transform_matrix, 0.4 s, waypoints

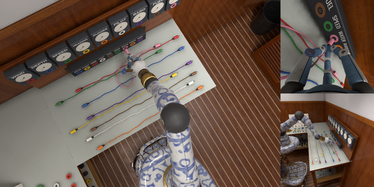R 715 -98 915, 86 2 -51, 28 -85 44, 0, tips 0 -7 148, 3 3 146, -7 6 149. Base. Camera 342 50 2018, 16 -9 -98, -50 -87 0
matrix: 0.424 0.281 0.861 0.715 0.521 -0.853 0.022 -0.098 0.741 0.440 -0.508 0.915; gripper: 0.000; thumb: 0.000 -0.007 0.148; index: 0.003 0.003 0.146; middle: -0.007 0.006 0.149
base: 0.000 0.000 0.000

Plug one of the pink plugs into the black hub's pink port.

matrix: 0.422 0.280 0.862 0.709 0.522 -0.853 0.022 -0.099 0.741 0.441 -0.506 0.916; thumb: 0.000 0.004 0.143; index: -0.004 -0.003 0.141; middle: 0.004 -0.002 0.142
